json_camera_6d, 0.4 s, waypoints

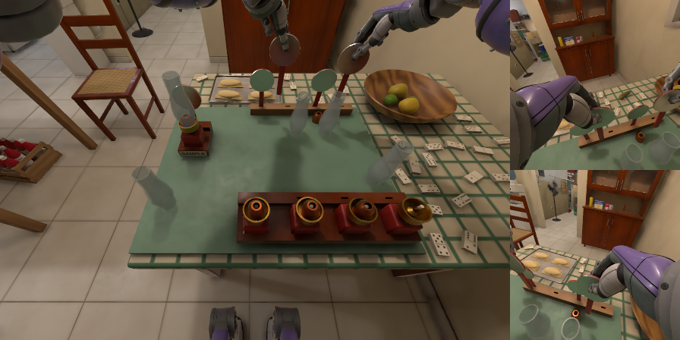R 269 -313 498, -42 44 79, 5 -86 50, 0, tips 15 40 124, 24 54 125, 7 51 125, -10 43 56. L 76 -322 474, 42 44 79, 4 87 -50, 0, tips 15 -39 124, 23 -51 125, 6 -53 125, -10 -43 56. Base. Head 0 56. Camera 481, 0 -57 -83
{"right": {"position": [0.269, -0.313, 0.498], "rotation": [-0.906, -0.249, -0.341, 0.048, -0.863, 0.503], "gripper": 0.000, "thumb": [0.015, 0.040, 0.124], "index": [0.024, 0.054, 0.125], "middle": [0.007, 0.051, 0.125], "ring": [-0.010, 0.043, 0.056]}, "left": {"position": [0.076, -0.322, 0.474], "rotation": [0.906, -0.245, -0.345, 0.043, 0.865, -0.499], "gripper": 0.000, "thumb": [0.015, -0.039, 0.124], "index": [0.023, -0.051, 0.125], "middle": [0.006, -0.053, 0.125], "ring": [-0.010, -0.043, 0.056]}, "base": [0.000, 0.000, 0.000], "head": [-0.001, 0.970]}

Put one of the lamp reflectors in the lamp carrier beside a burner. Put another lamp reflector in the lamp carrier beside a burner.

{"right": {"position": [0.269, -0.313, 0.497], "rotation": [-0.906, -0.249, -0.341, 0.048, -0.863, 0.503], "gripper": 0.000, "thumb": [0.014, 0.051, 0.120], "index": [0.023, 0.051, 0.124], "middle": [0.006, 0.044, 0.122], "ring": [-0.010, 0.043, 0.056]}, "left": {"position": [0.106, -0.299, 0.387], "rotation": [0.905, -0.264, -0.333, 0.060, 0.856, -0.513], "gripper": 0.000, "thumb": [0.016, -0.049, 0.121], "index": [0.022, -0.044, 0.122], "middle": [0.006, -0.049, 0.123], "ring": [-0.010, -0.042, 0.057]}, "base": [0.000, 0.000, 0.000], "head": [-0.002, 0.968]}
